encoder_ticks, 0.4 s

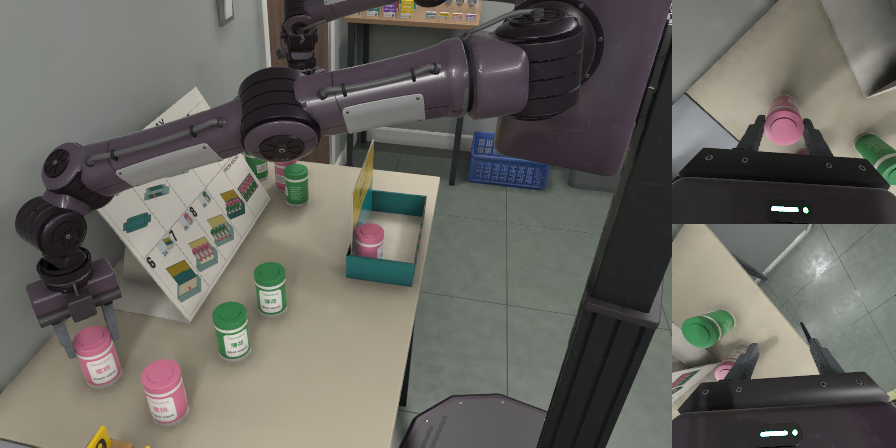R joints 91 8 -134 30 -64 37 -38, 666 -233 123, 0 0 -100, -36 -93 0, 73. L joints 81 30 -145 18 -53 51 -108, 593 528 82, 0 0 -100, -47 -88 1, 53. Torso joints 841. Base. Camera -20 898 712, 39 -73 -57, -89 -46 0
3079,2136,520,2393,1318,2475,1617,73,2974,2390,402,2248,1443,2623,814,53,841,0,0,2048

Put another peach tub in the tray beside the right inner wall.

3079,2137,522,2395,1318,2473,1616,73,3017,2408,425,2285,1393,2593,776,47,841,0,0,2048
